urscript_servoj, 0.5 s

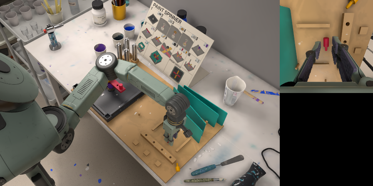R joints -24 100 80 107 77 96 1, 628 -243 75, -1 -1 -100, -100 -7 1, 28. Torso joints 590. Camera 146 -634 1195, 37 48 -80, 78 -62 -1
servoj([-0.4168, 1.7400, 1.4024, 1.8743, 1.3512, 1.6726, 0.0144])
rq_move(196)
set_torso([0.590])

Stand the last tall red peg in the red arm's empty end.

servoj([-0.4189, 1.7257, 1.4216, 1.8847, 1.3708, 1.6566, 0.0170])
